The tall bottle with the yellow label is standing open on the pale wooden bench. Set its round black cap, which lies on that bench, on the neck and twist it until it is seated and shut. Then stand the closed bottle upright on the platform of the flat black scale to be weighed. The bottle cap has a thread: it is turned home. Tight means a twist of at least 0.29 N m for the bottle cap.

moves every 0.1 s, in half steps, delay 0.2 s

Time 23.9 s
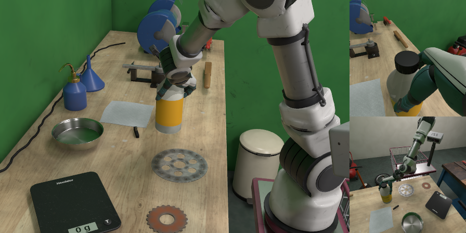C529 R507633530463585538570499571077t515499625i521592625m504592626r488588622e547527429

R477416471500492500500i499486500
R463424453500486500500
R452440437500482500500i499487500r500501500
R444462426500480500500
R444476422500478500500
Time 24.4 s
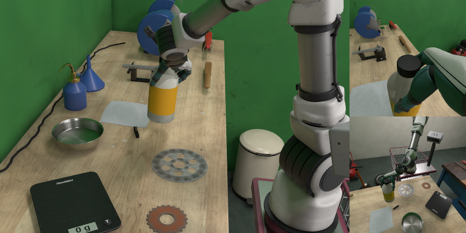C529 R501617523460585535565500576077t514499625i521590625m504591626r487587622e566521432

R439486418500478502500t503519501m500494499r500498500
R441490418500478502500
R443492418500478500500
R445494416500478500500
R445496414498476500500r500501500
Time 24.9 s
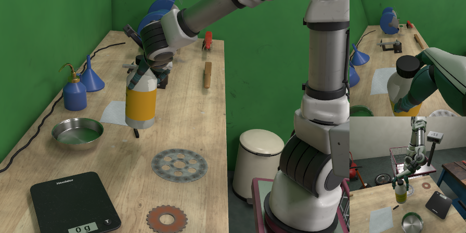C529 R485612503454585527550500587077t515499625i520590625m504591625r487587622e572520432

R449496411498476500500
R453496411500478502500
R455496407500478502500r500498500
R459496407500476500500
R463496407500476500500
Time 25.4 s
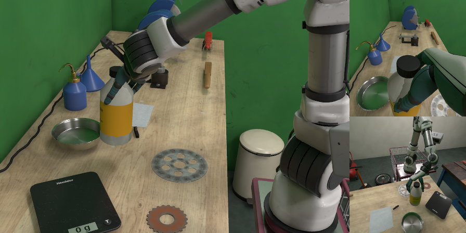C529 R470612480450585517532500595077t515499625i520591625m504591625r487587622e570520428

R465498405500476500500
R465500407498478500500t501519502r500501500
R463502407498478500500
R465502411500478502500
R468506419500478502500r500498500
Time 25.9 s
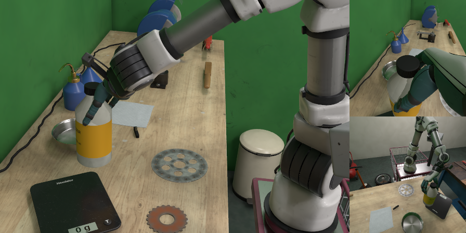C529 R460613456448585506511500599077t515499625i520590625m504591625r487586622e568521423

R470510433500482500500
R472510447498486500500
R479510457500490500500
R489504476500494500500r501500500
R498498490
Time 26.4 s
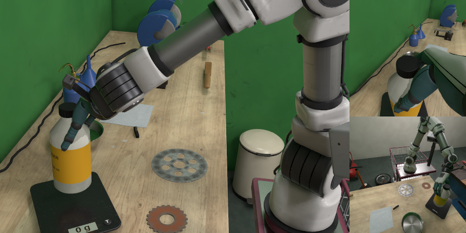C529 R451616436447585497494500600077t514499626i520590625m504591625r487586622e563523416

R502494500
Ri501487500r500498500
hold
hold
R506504502r499500500
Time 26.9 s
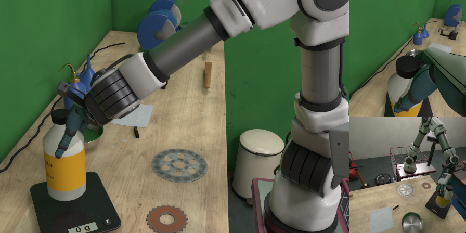C529 R449617433447585496492500600077t514499626i521590625m504591625r488587622e561524414

R508514502502500502500
R508520502
R506522502504500500500
R506520502
R504516498
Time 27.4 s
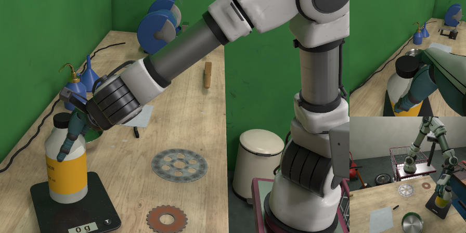C529 R450621433447585497492499600077t514499626i521590625m504591625r487587622e561525413

R504510498
R502508500t503518501m500494500r501499500
hold
hold
hold
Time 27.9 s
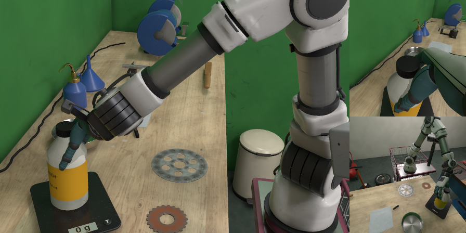C529 R450626434447585498492498600077t515499626i521590625m504591625r487587622e558526410

R502498498t500509501i500493500m500497500
Rt499500500i500501500m500501500r499500500
Rt500498500i500502500m500502500r500503500
R504498500t500497500i500504500m500504500r500505500
Rt500495499i500512499m500513499r500517500
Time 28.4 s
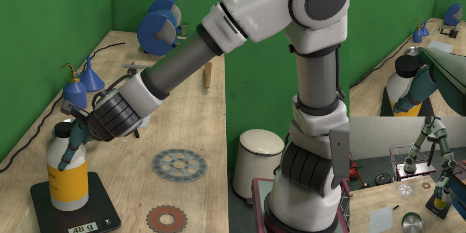C529 R450626434447585498492497600079t516497625i522591625m504592625r488586622e558526410

Rt500494499i500511500m500513500r500517500
Rt499494498
Rt499496499i499503499r500505499
hold
Rr500501500
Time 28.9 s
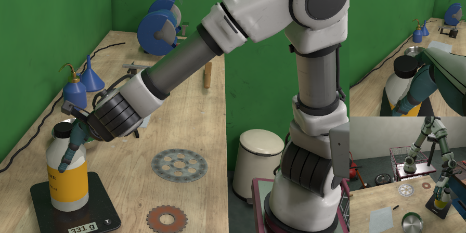C529 R450626434447585498492498600096t515489623i522604625m504606625r487605622e558526410

Rt500501500i500501500
hold
hold
hold
hold
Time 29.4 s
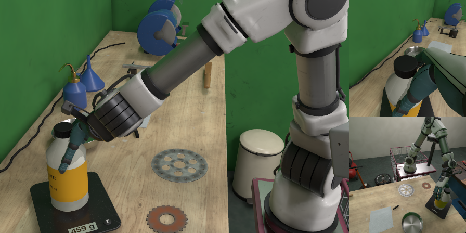C529 R450626434447585498492498600096t515487623i521606624m504606625r487607622e558526410

hold
R508486500
R518464499
R530440499
R538420501
R542408501
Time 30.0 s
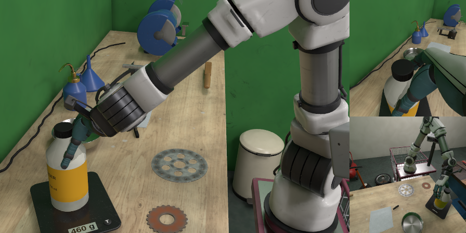C529 R452622434447585498492498600096t515488623i521606624m504606625r487607622e560525412

R544404501
R542406501
R534418501
R528428499
R524440499
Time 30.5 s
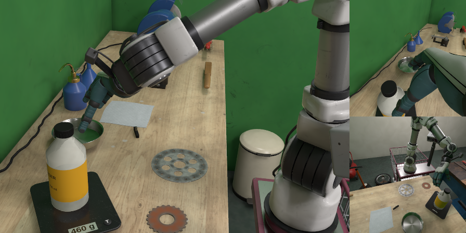C529 R463599434447585498492498600096t515488623i521606624m504606625r487607622e578519429

R518458499
R510478498
hold
R502498498
hold
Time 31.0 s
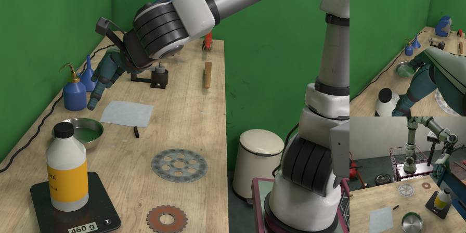C529 R467588435447585498492498600096t515488623i521606624m504606625r487607622e585519438

hold
hold
R502498498
hold
hold
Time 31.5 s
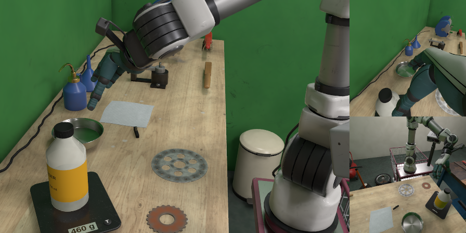C529 R467588435447585498492498600096t515488623i521606624m504606625r487607622e585519438

R502498498
hold
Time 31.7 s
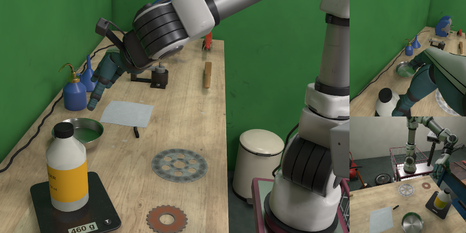C529 R467589435447585498492498600096t515488623i521606624m504606625r487607622e585519438

hold
hold
hold
hold
hold
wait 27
done
